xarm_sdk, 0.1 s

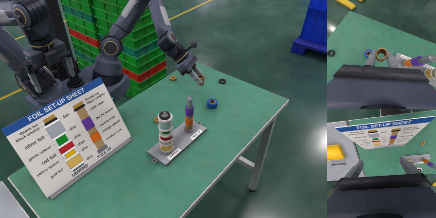R 371 -246 1215, 0 0 -100, 0 100 0, 110. L 537 322 996, 67 23 -71, 33 -95 0, 30. Base. Camera 1154 -540 1699, -55 54 -64, 73 68 -4
right.set_servo_cartesian([371.5, -245.5, 1214.7, 180.0, 0.0, 179.9])
right.set_gripper_position(850)
left.set_servo_cartesian([537.4, 322.5, 995.6, -179.8, -44.9, 18.9])
left.set_gripper_position(233)
base.move(0.0, 0.0, 0.0)

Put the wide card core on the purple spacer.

right.set_servo_cartesian([371.6, -245.4, 1214.7, 180.0, 0.0, 179.9])
left.set_servo_cartesian([554.2, 275.0, 1019.6, -180.1, -44.9, 13.5])
left.set_gripper_position(220)
base.move(0.1, -0.1, 0.0)
